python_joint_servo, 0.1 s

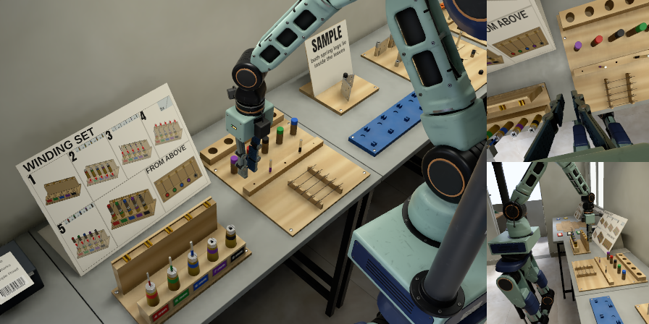R joints -5 34 21 113 -19 36 28, 446 170 153, 0 1 -100, 18 -98 -1, 20. Torso joints 428. Base. Camera -303 677 1049, 60 -39 -70, -54 -84 1
arm.servo_j([-0.080, 0.591, 0.371, 1.978, -0.338, 0.623, 0.485])
arm.gripper.move(0.020)
torso.move(0.428)
base.move(0.000, 0.000, 0.000)

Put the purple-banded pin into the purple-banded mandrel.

arm.servo_j([0.018, 0.631, 0.351, 1.949, -0.353, 0.612, 0.378])
